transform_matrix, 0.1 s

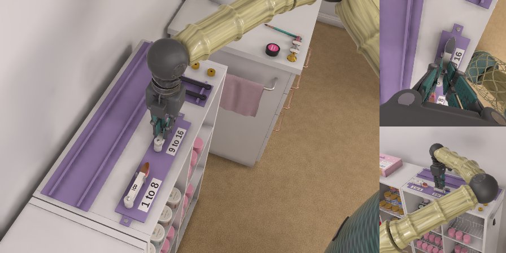R 670 45 60, 0 0 -100, -95 -32 0, 13. Camera 289 515 862, 33 -51 -79, -77 -63 9
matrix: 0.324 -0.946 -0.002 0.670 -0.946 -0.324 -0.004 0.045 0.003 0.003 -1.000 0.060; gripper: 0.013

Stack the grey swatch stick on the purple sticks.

matrix: 0.324 -0.946 -0.002 0.670 -0.946 -0.324 -0.003 0.045 0.003 0.003 -1.000 0.055; gripper: 0.000
